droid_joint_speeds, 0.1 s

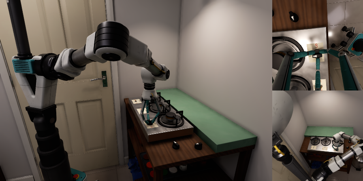R joints 54 121 -78 111 -79 62 80, 226 -571 880, 1 1 -100, 2 100 1, 22, tips 0 -18 197, 16 5 198, -16 10 198. Torso joints 330. Base. Camera -526 -797 1335, 88 36 -32, 37 -93 -3

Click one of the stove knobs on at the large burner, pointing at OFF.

[0.10, -0.08, -0.14, -0.06, -0.07, -0.03, 0.00, 0.96, 0.000, 0.000, 0.000, 0.000, 0.000, 0.000, 0.000, 0.000, 0.000, 0.004, 0.000, 0.000, 0.00]
